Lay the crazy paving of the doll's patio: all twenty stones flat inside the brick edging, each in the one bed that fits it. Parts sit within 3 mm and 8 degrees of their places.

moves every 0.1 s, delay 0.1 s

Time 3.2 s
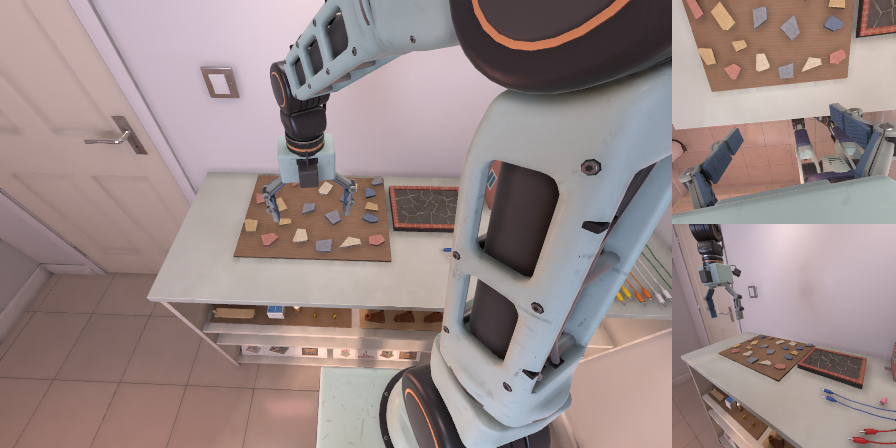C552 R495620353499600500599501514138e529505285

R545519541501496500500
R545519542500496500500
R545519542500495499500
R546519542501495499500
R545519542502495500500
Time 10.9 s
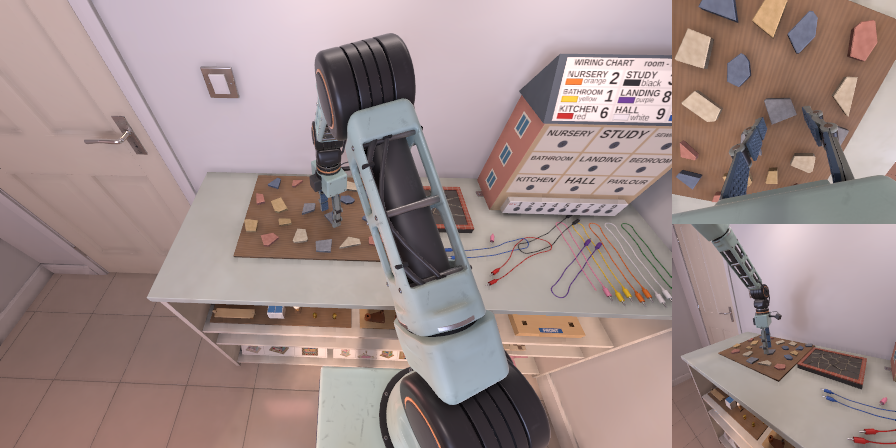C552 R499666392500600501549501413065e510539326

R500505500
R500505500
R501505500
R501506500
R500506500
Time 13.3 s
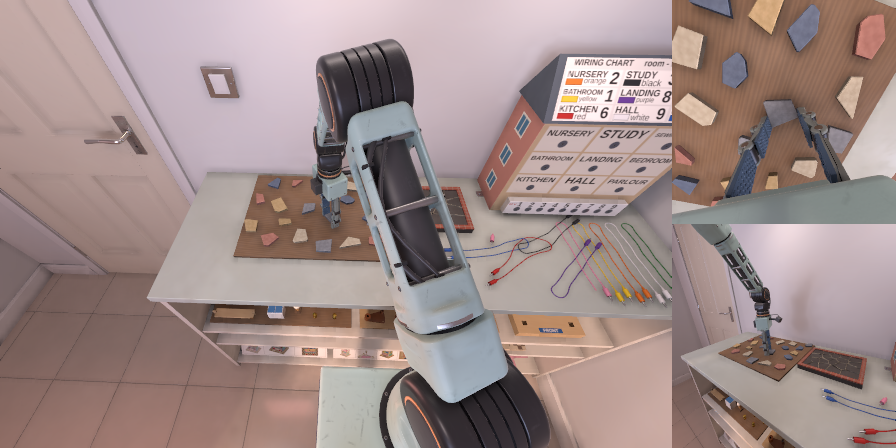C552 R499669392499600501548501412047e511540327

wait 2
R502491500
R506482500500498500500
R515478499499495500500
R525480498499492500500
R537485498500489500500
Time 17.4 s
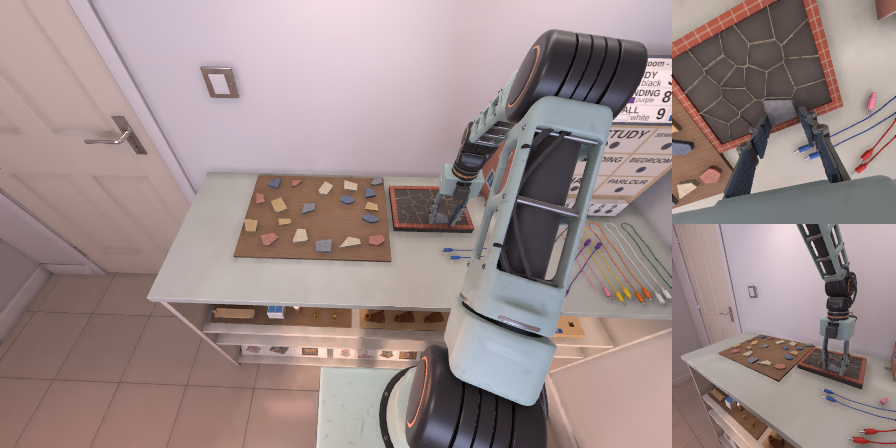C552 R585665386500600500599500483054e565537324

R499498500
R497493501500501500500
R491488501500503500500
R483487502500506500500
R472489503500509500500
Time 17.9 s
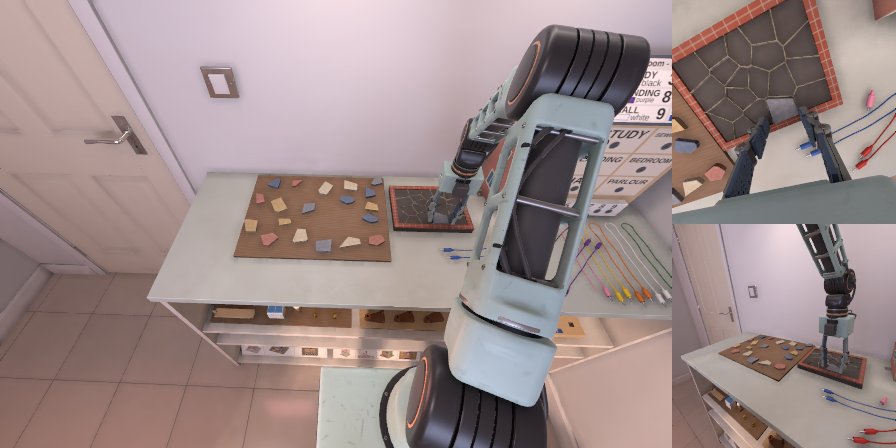C552 R582662387500600501598500480054e561534323

R463493504500512499500
R456496504500515499500
R452498505500516500500
R451501505499517500500
R450503505499517500500
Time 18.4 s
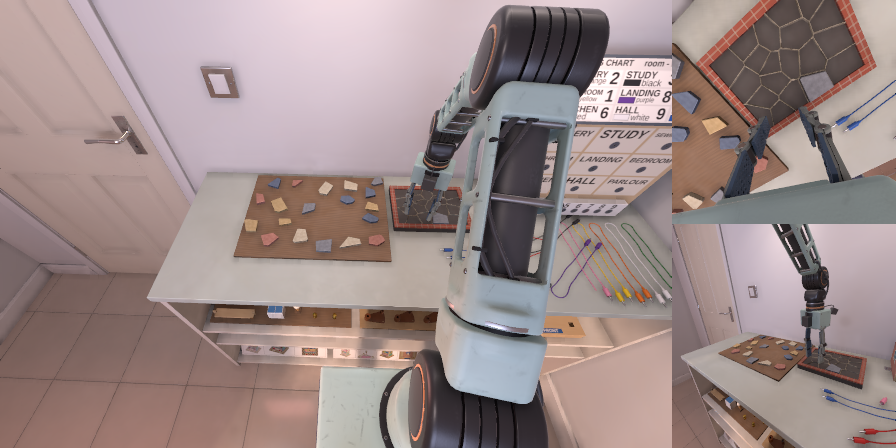C552 R560659389501600501589500455054e546532324

R452505505500516500500
R454506505500515500500
R459507504500514500500
R467508503500511500500
R479507502501507500500
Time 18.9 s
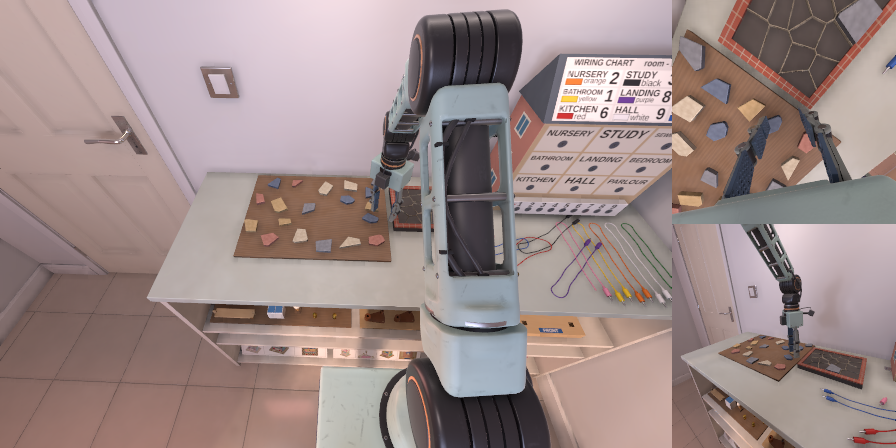C552 R536662392501600500573499432054e531534327

R490504501501504500500
R495502500
hold
hold
hold
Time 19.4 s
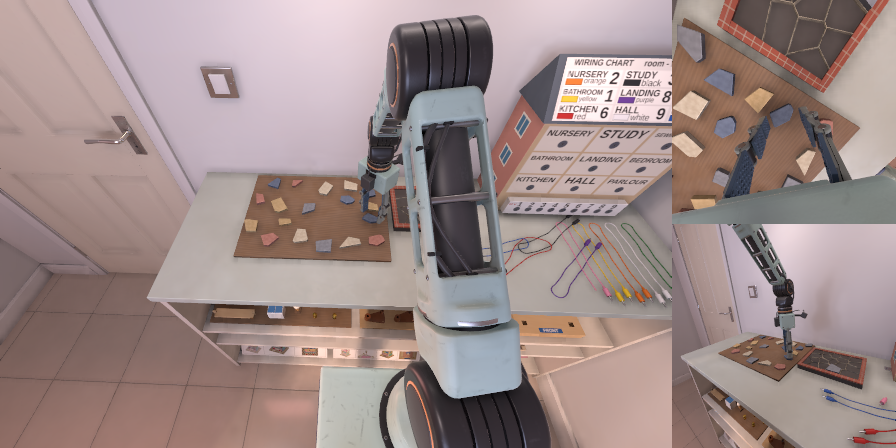C552 R532664392501600501570500428054e529535327

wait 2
R500504501
R499508501499499501500
R499511500
R500510500
R499507500501500500500
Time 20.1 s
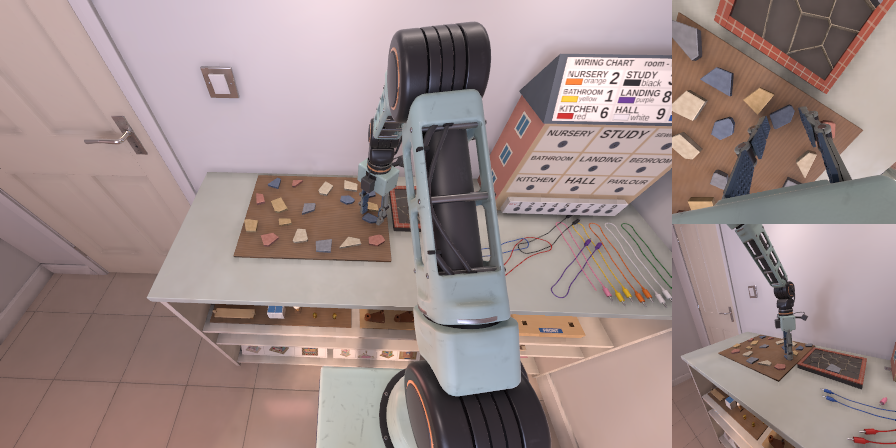C552 R531667392500600500570500429054e530537329

hold
R500501500
hold
R500500500500500500484
R500500500
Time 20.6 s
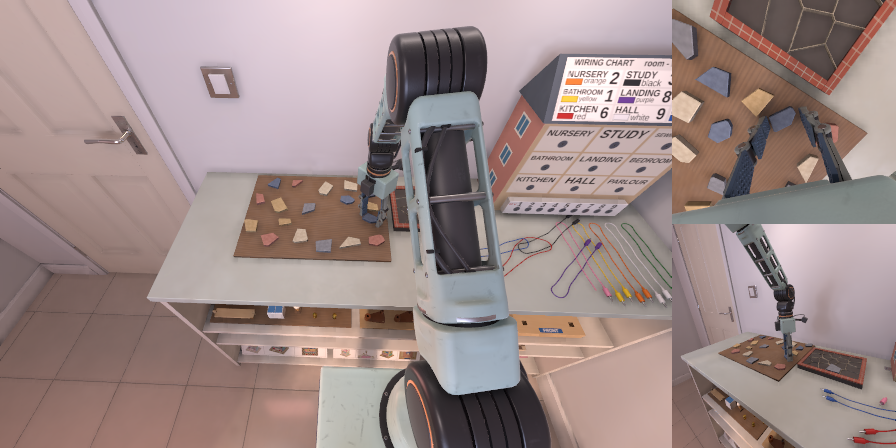C552 R531669392500600501570500429053e530538329

hold
hold
hold
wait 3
R502492501500502500500
R506483502500505500500
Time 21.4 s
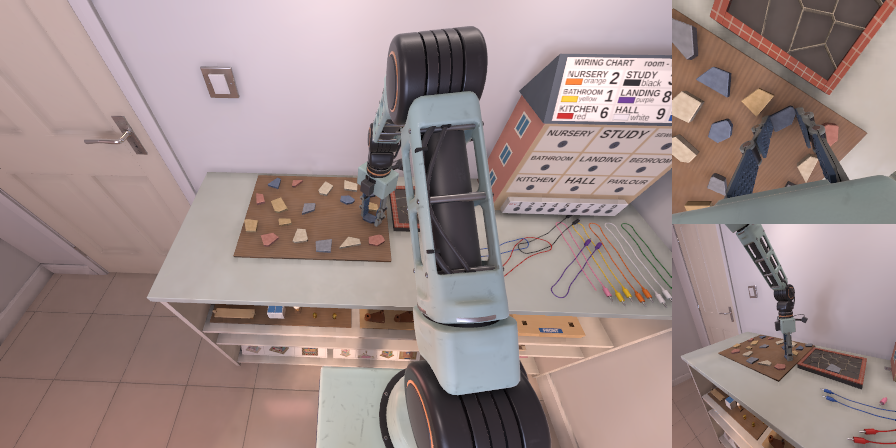C552 R532667392500600501569500428043e530537328

R515478503500513500500
R525479505500523500500
R539484510500534500500
R548491512500542500500
R554498513500547500500
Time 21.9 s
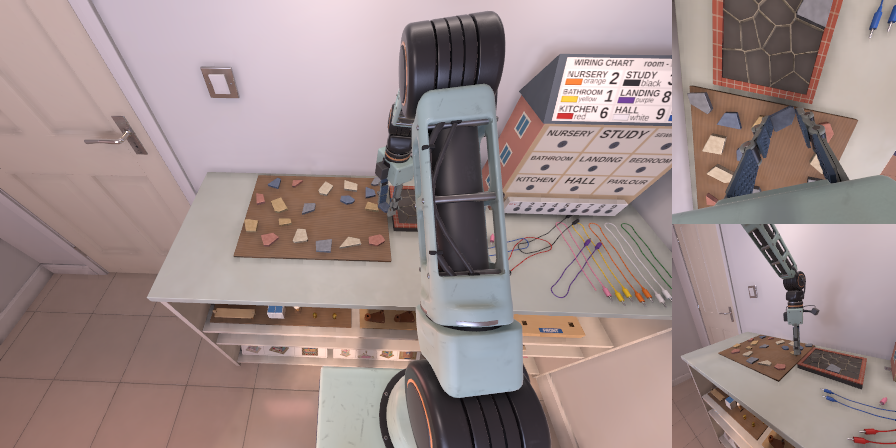C552 R548658396500600501527501404043e533535328

R557502513500550499500
R555505512500548499500
R550507512500545499500
R542507510500538499500
R531507507501528499500
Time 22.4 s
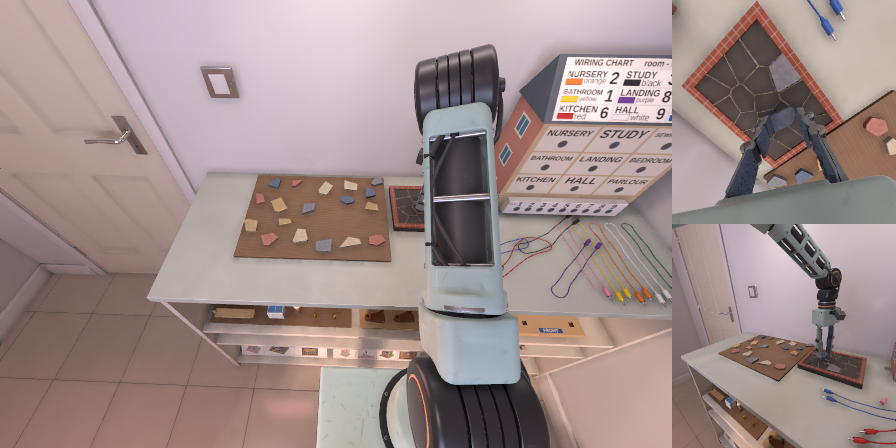C552 R576661402500600499444499417043e541547335

R519504504501516499500
R509502502501508499500
R503501501
hold
hold
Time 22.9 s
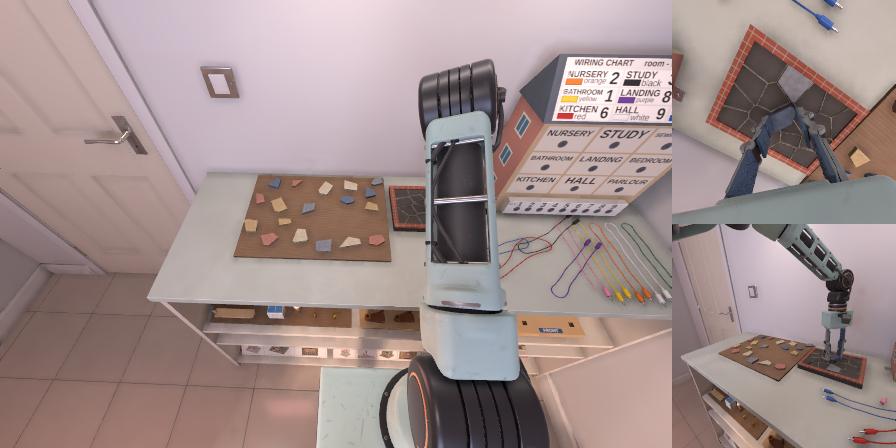C552 R581662404501600500431501427043e543550337

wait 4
R499503500
R499506500
R499508500
R499508500500500501500
R500505500
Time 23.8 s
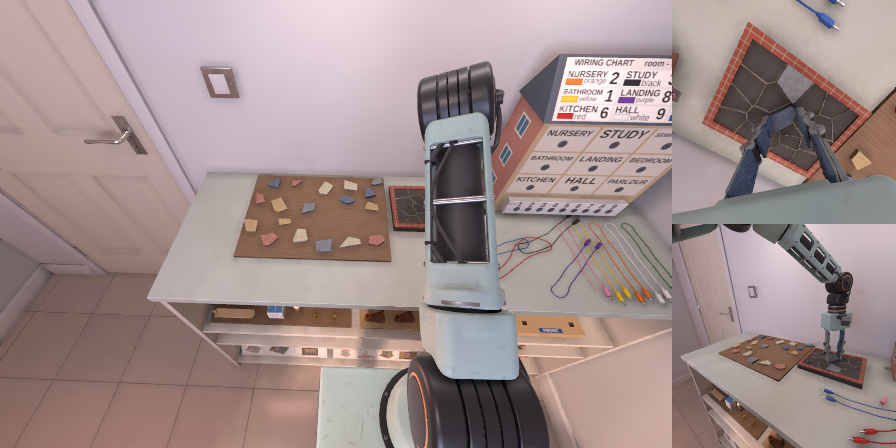C552 R581664404501600500431501427043e543551337

R501502500
R500501500
hold
hold
hold
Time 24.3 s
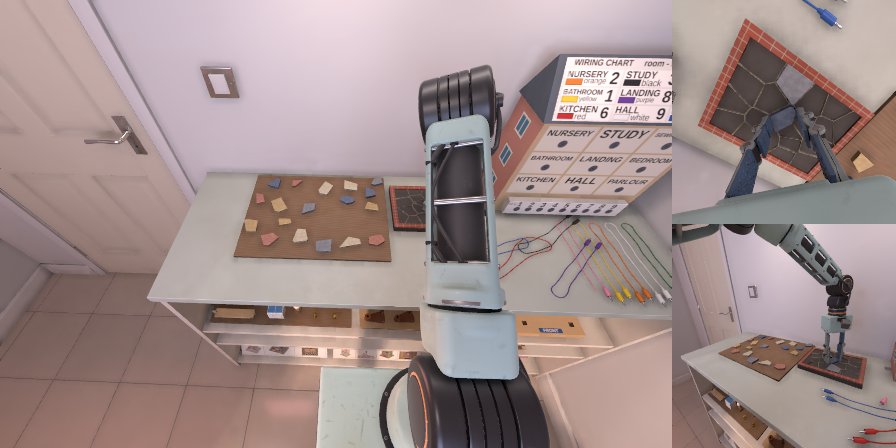C552 R581666404500600500431500427043e544552337

R500500500500500500510
R500500500500500500507
hold
hold
R499497500500499500500
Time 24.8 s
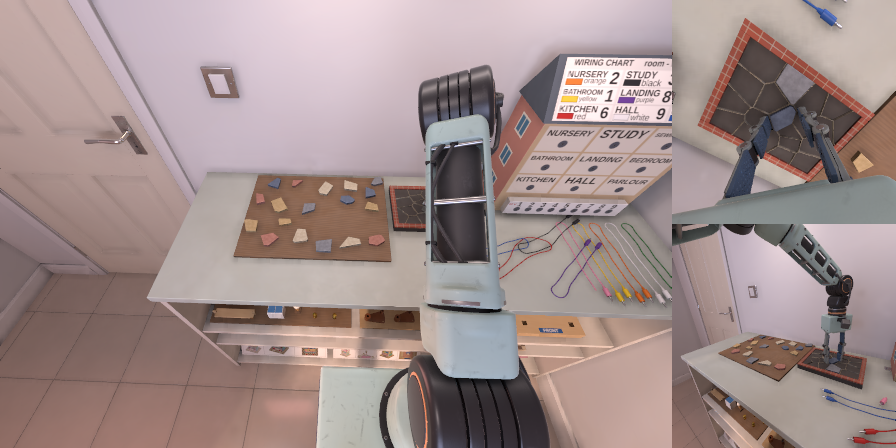C552 R581666404500600500431500427050e544552337

R497491500500498500500
R489487500500493500500
R478487500500486500500
R465489500500477500500
R451492500500468500500
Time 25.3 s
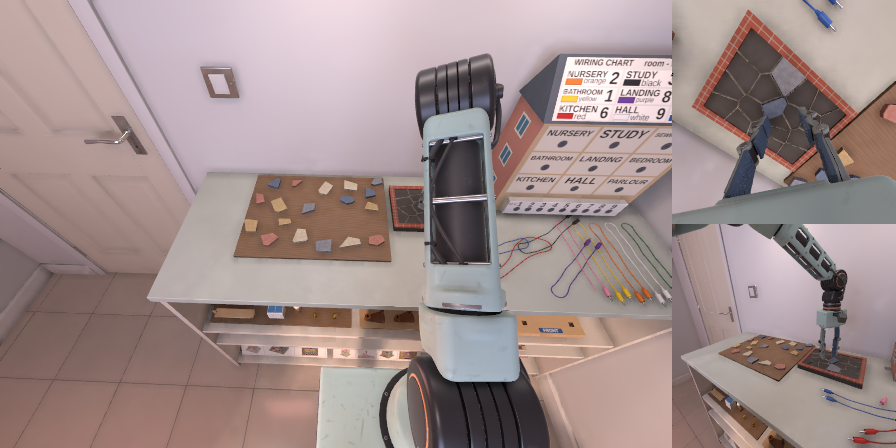C552 R574661404500600501444501417050e541548336

R443496500500463500500
R439498500500460500500
R438499500500459501500
R437500500500458501500
R438500500500459500500
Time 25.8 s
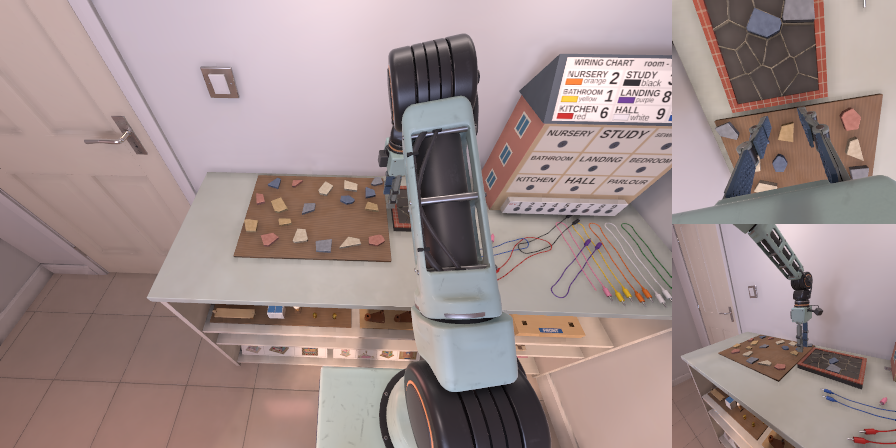C552 R539659404500600501521501402050e528540331

R438500499499459500500
R438500500499459501500
R438501500500459501500
R436501500500458501500
R437500500500459501500
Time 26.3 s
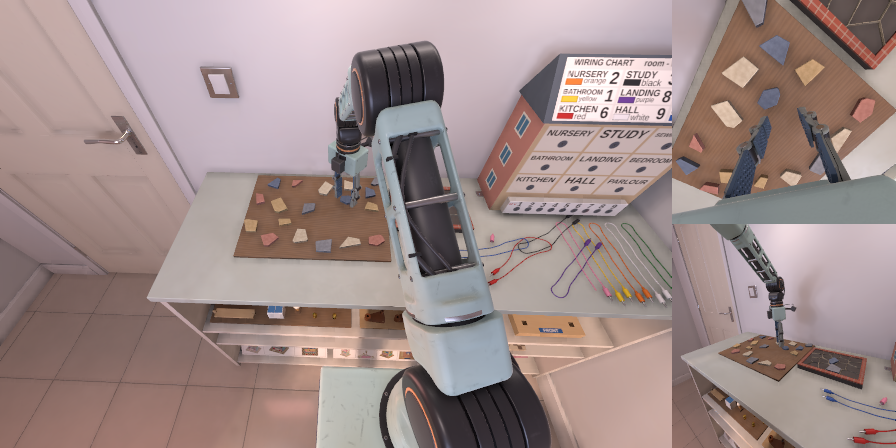C552 R505659404500600500584500446050e518543330

R436501500500458501500
R436502500500458501500
R438505500500460501500
R440507500500461501500
R448508500500466501500
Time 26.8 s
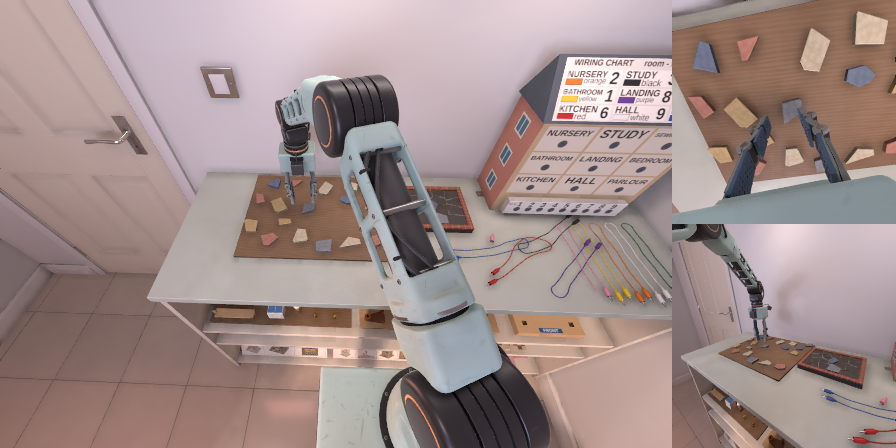C552 R470661404499600499598501520050e506554333

R460508500501473501500
R473507500501482501500
R485504500500490501500
R494502500500496500500
hold
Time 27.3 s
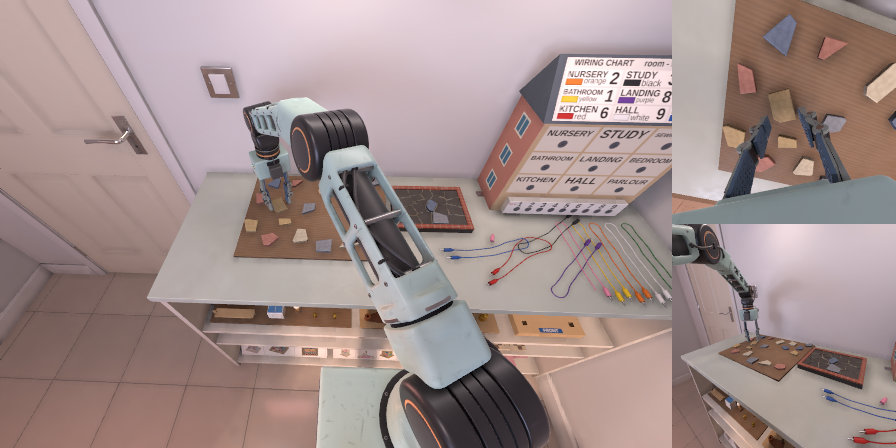C552 R457663404500600499587501549050e500563334

hold
hold
hold
hold
R499504501
R499509501501500501500
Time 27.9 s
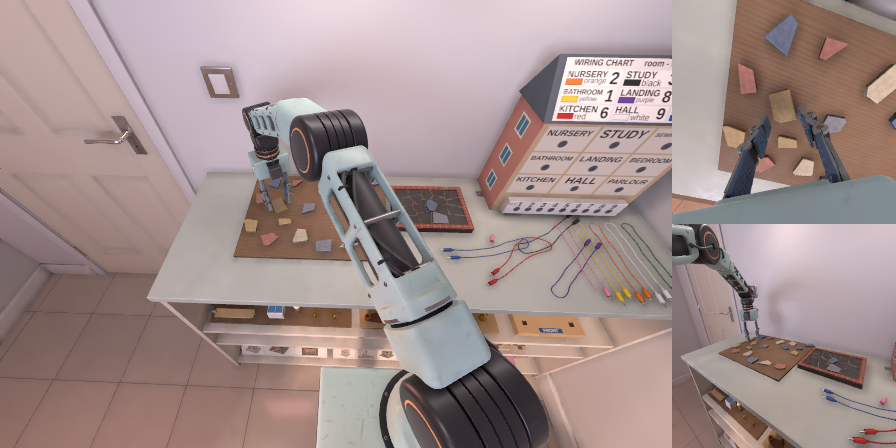C552 R457664404499600499587501549050e500564334

R499511500
R499509500501501500500
R499507500
R500504501
hold
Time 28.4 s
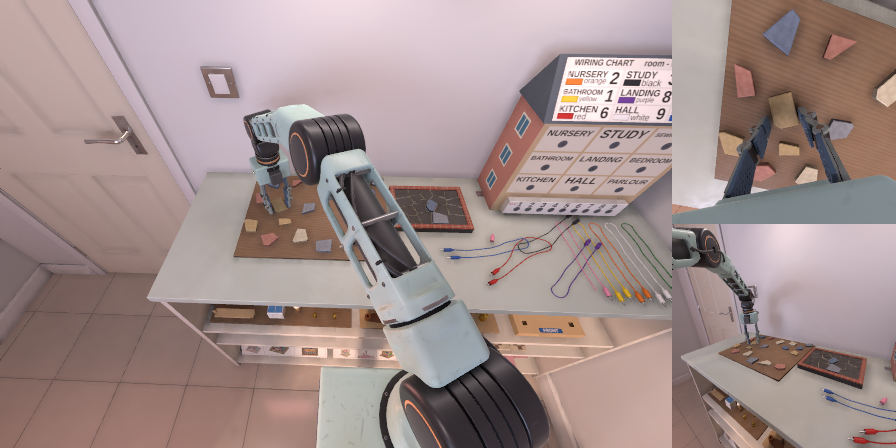C552 R457668404499600501588501548050e500565334

R500500500
R499500500500500500485
hold
hold
hold
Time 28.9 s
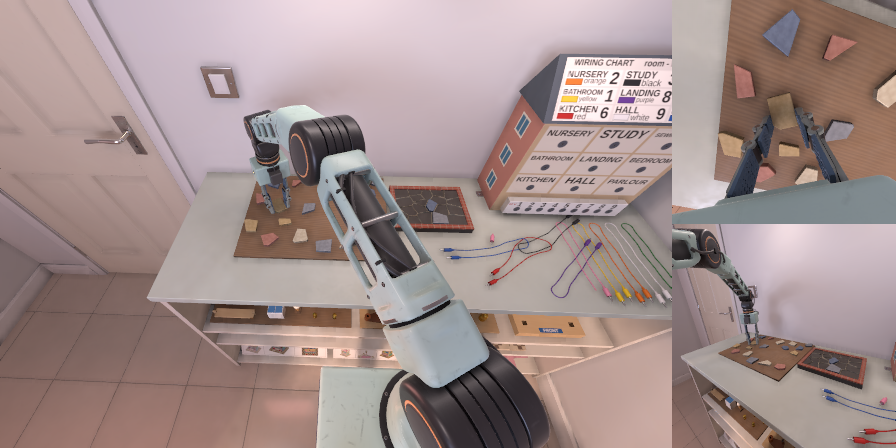C552 R457669404499600501588500548040e500566334

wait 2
R503491499
R507483499500502500500
R517477499500507500500
R529480497500513500500
R543484496500519500500
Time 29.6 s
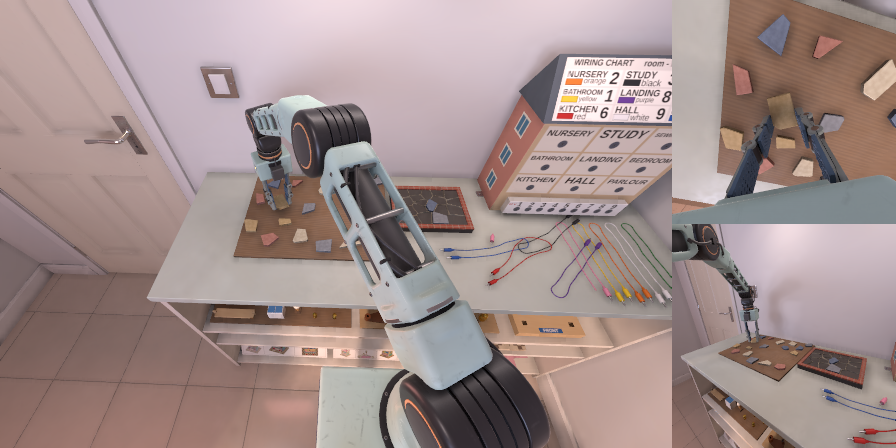C552 R462661404499600501591500541040e504555332

R553490495499523499500
R560495494499526499500
R563498494499527499500
R563499494500527500500
R563500494500528499500
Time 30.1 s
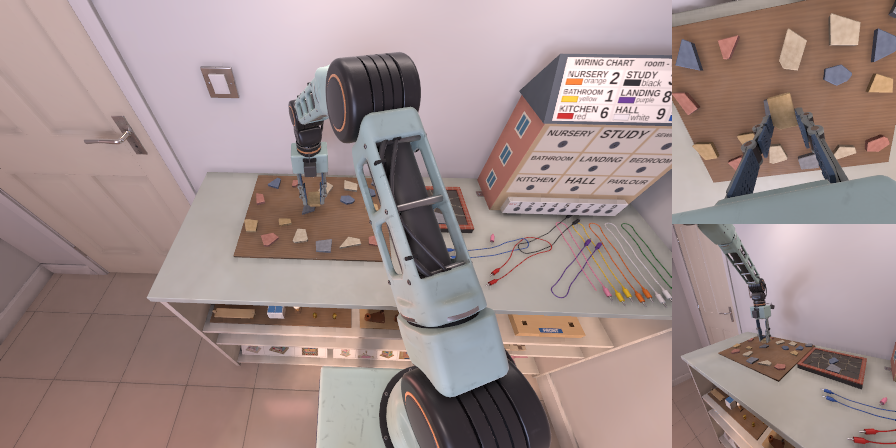C552 R492658401500600501600500497040e517541329

R564500493499528499500
R562499494499527500500
R563500494500527499500
R564500494500527499500
R563500494500528499500
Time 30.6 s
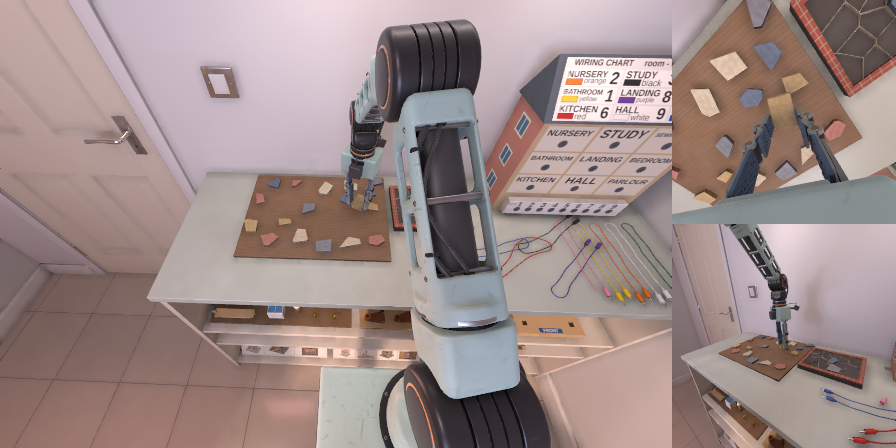C552 R527658397500600501585500447040e530534327

R564499494500528499500
R564500494500527499500
R564500493500528499500
R564501493500528500500
R564502494500528499500
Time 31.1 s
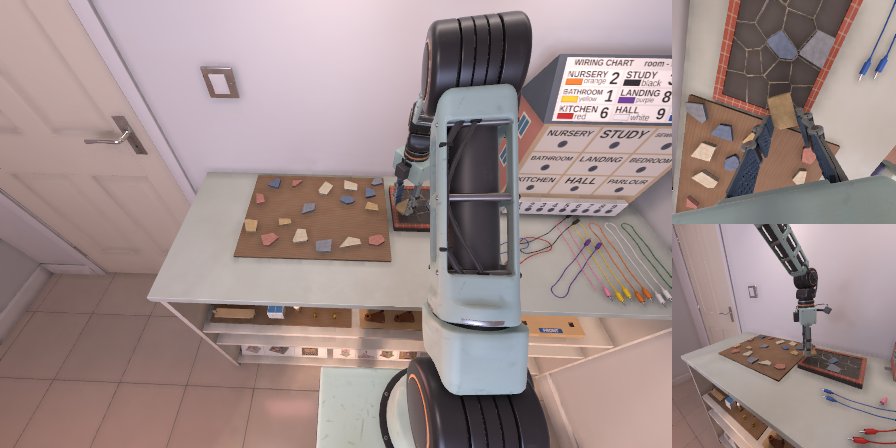C552 R562658393501600500546500411040e542535327

R561505495500526499500
R556507495500524499500
R546507495500520499500
R535506496500515499500
R521504498501509499500
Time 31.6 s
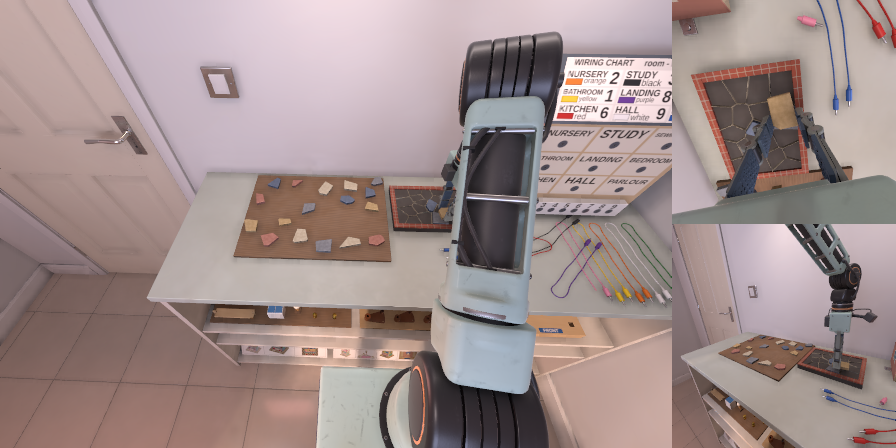C552 R589661390501600499507499400040e552540330

R510503499501505500500
hold
hold
hold
hold
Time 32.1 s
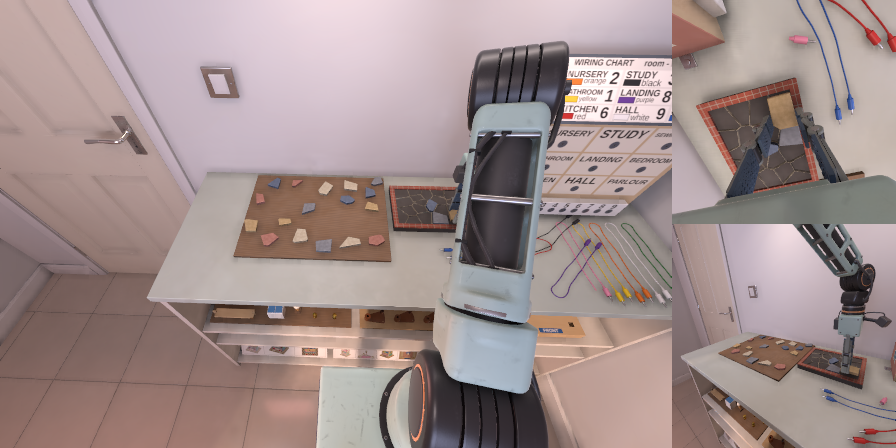C552 R596662390501600500497500400040e555542330

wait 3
R500503501
R500506501500501501500
R500508500
R501507499
R500505500
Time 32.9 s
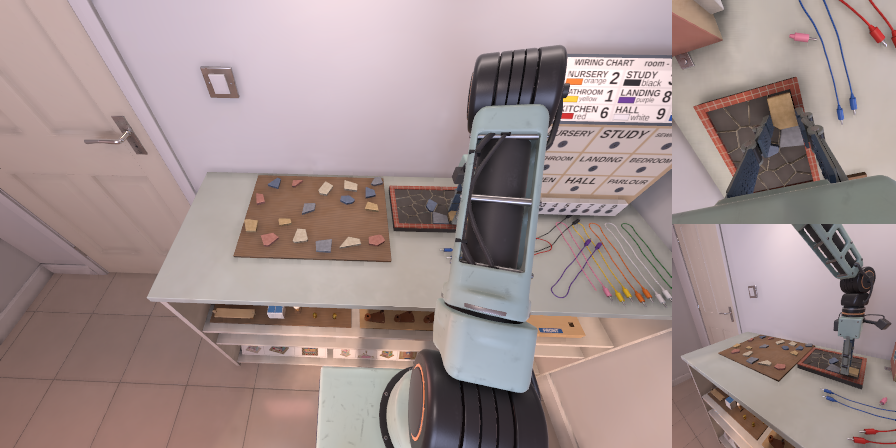C552 R595664390500600500496500400040e556543331

R500503500
hold
hold
hold
R500500500500500500510
R500500500500500500507
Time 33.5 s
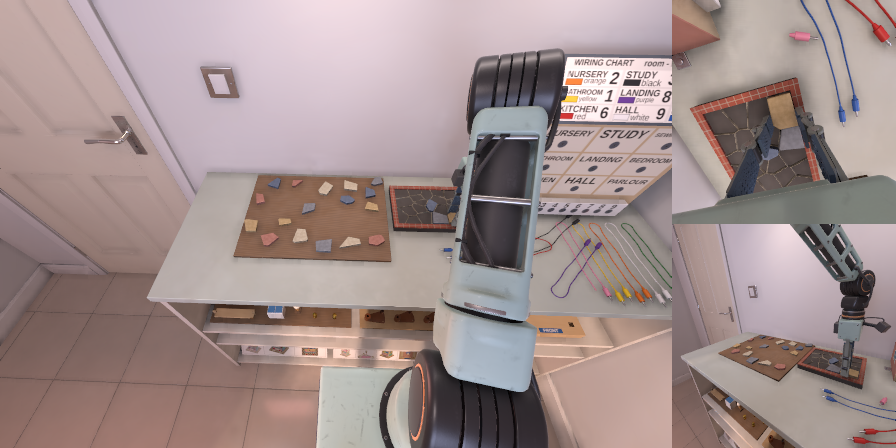C552 R596665390501600500496500400040e556544331

hold
hold
R499497500
R497493500
R489489500
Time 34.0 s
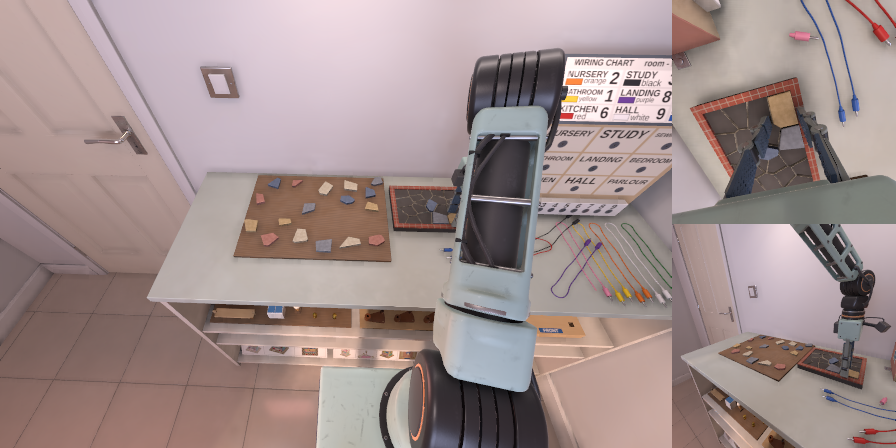C552 R595665390500600500496500400047e555543331

R478487499500501500500
R465489499500501500509
R453493498500501500500
R444496498500502500500
R441498498
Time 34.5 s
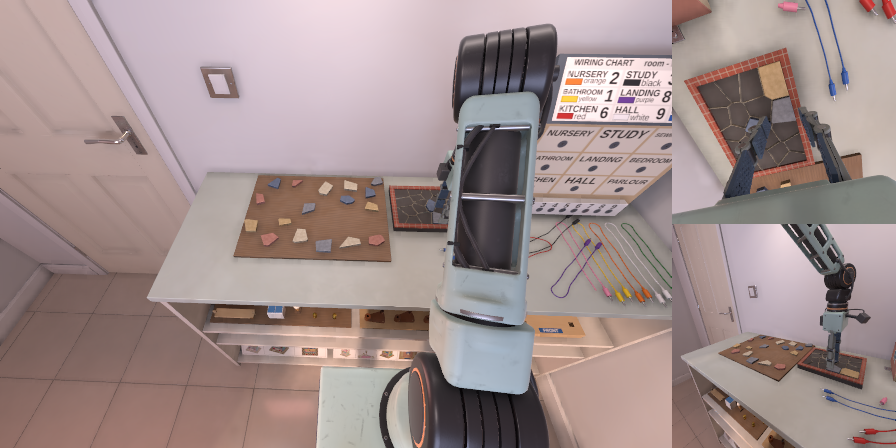C552 R580660390500600501495501400056e546537328

R440500498500501500500
R439500499500502500500
R439500498e472495493
R438500498500501501500
R438500498500501501500
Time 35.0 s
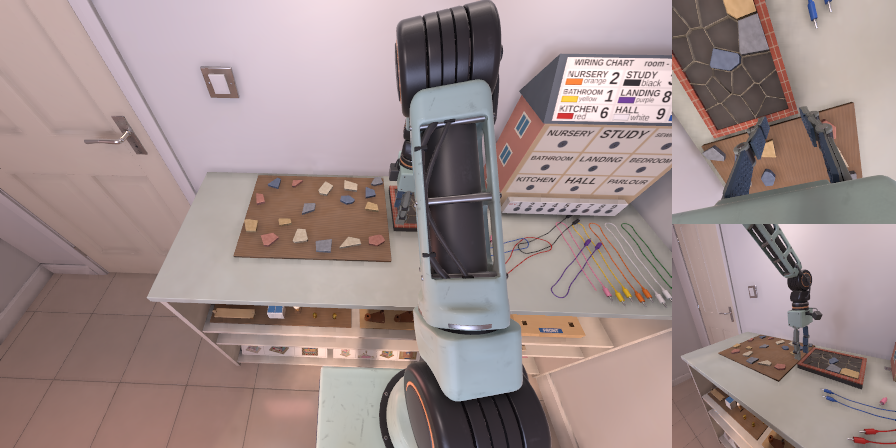C552 R548659389501600501492501400056e529532324

R440500498499502500500
R440500498
R440500498500501500500
R439500498501502501500
R439500498
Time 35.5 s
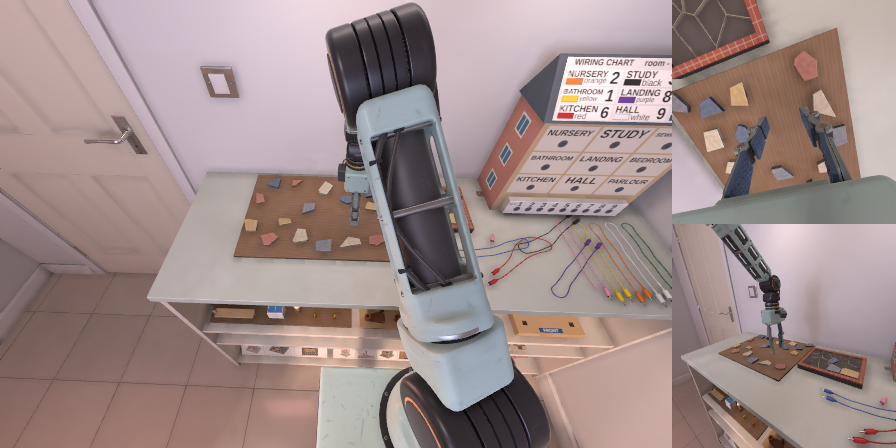C552 R514659388501600501489501401056e512532320

R439500498500501500500
R439500498500502500500
R439501499
R439501498500501501500
R439501498500501500500
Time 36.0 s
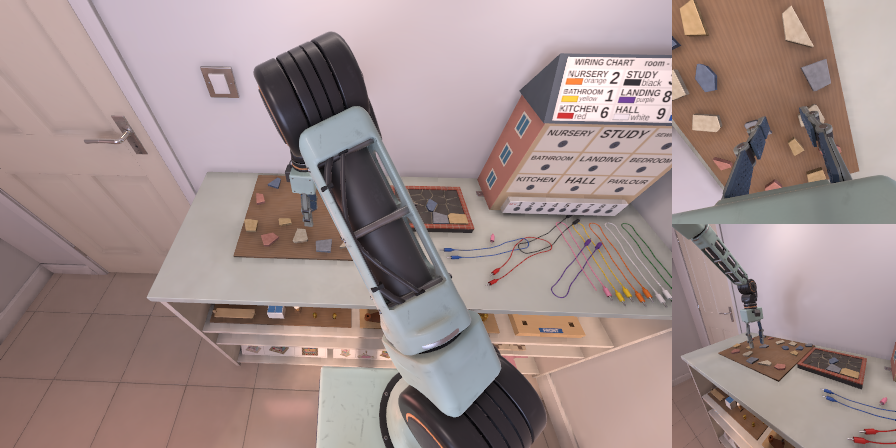C552 R481659387501600501486501401056e496538317

R438502498500502500500
R439504499
R443507499501501501500
R450508498501501501500
R460508498501501501500
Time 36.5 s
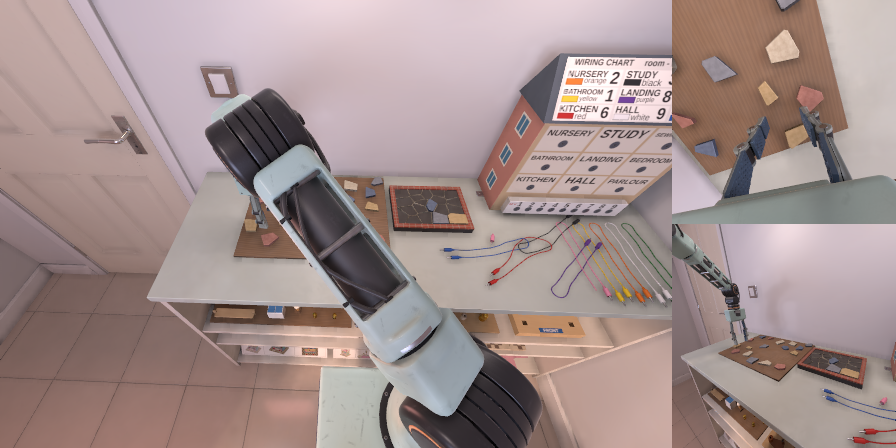C552 R448661386501600501483501401056e481551315

R474507500500501501500
R486504501
R495502500
R498500500
hold
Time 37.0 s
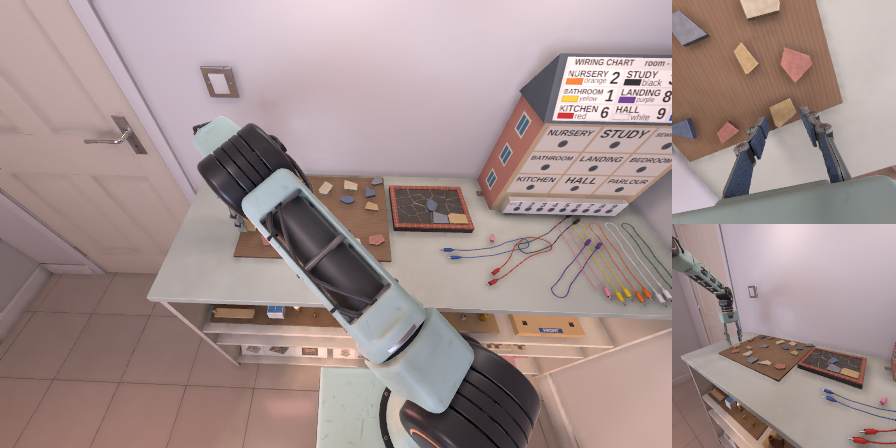C552 R435664385500600501482501402056e476560316

hold
hold
hold
R500504500
R500509500
R500511500
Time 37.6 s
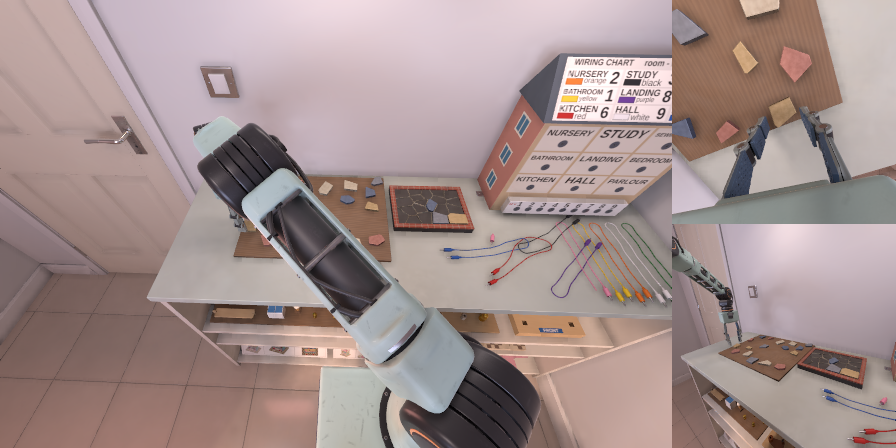C552 R435664385500600501482501402056e476560316

R500510500500501501500
R500507500
hold
hold
R500500500500500500483
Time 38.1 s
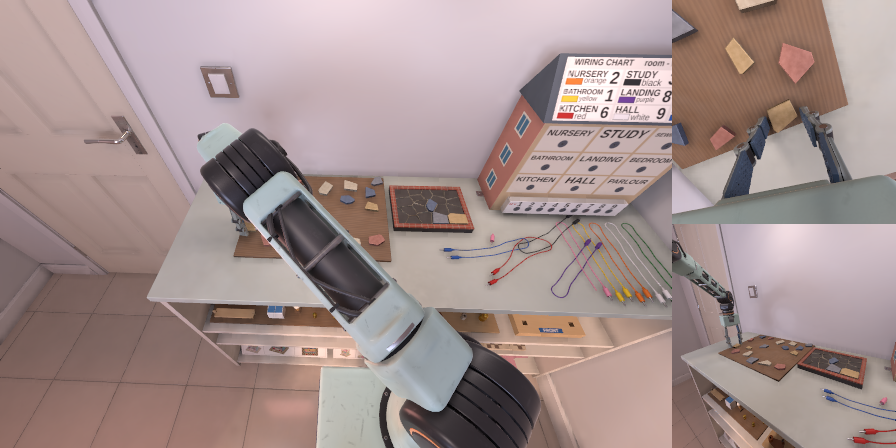C552 R435668385499600501481501402056e476562316

hold
hold
hold
hold
hold
R502492501500499500500
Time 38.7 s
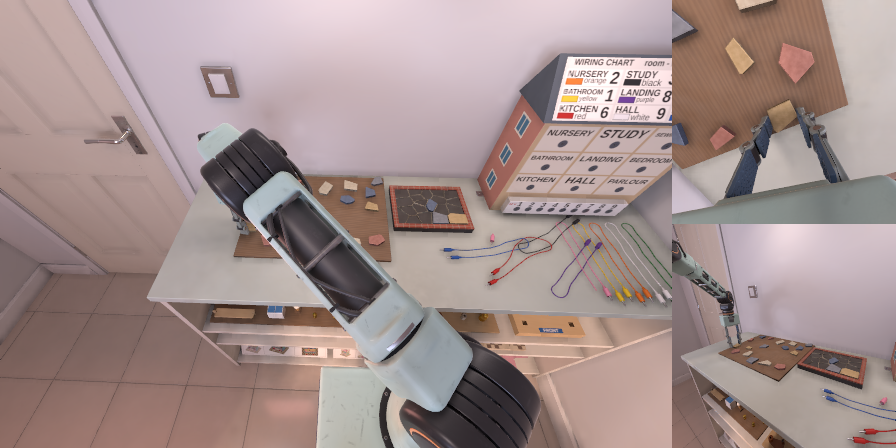C552 R435668385499600501481501402044e476562316

R506483502500498500500
R517477503500495500500
R529479505500492500500
R542484508500489500500
R553490510499486500500
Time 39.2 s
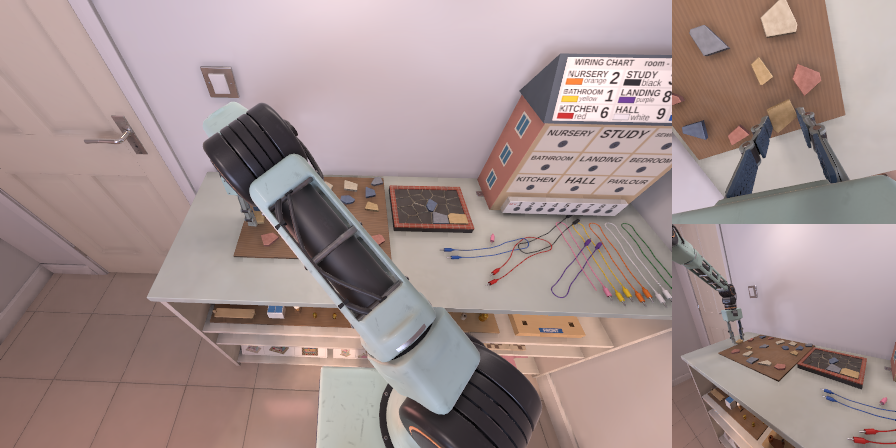C552 R444659387499600501491501400044e480554316

R560496511499484500500
R564498512500483500500
R563499511500483499500
R563500512500483499500
R564501512499483500500
